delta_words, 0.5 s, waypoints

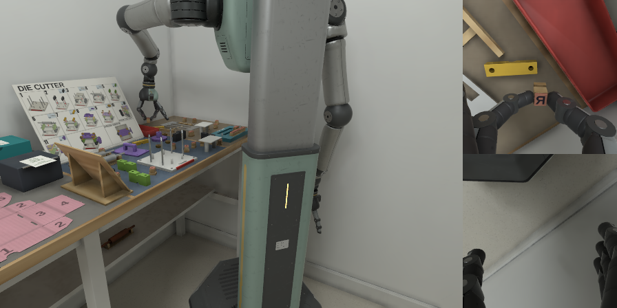R 390 774 1201, 5 100 2, -42 0 91, 126, tips 0 -75 145, 23 74 147, 0 74 147, -23 74 147. L -414 325 1432, -9 100 -4, -94 -9 -33, 12, tips 0 16 145, 23 -92 138, 0 -14 146, -23 -91 138. Base. Camera 1207, 1 34 94, 100 -2 0

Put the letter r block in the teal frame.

R right 0 tipaway 0t500500500i500500500m500500500r500500500 L right 67 up 1 near 20 cw 55 tipright 1 close 12t500497499i500498498m500506498r500504502 B500500500
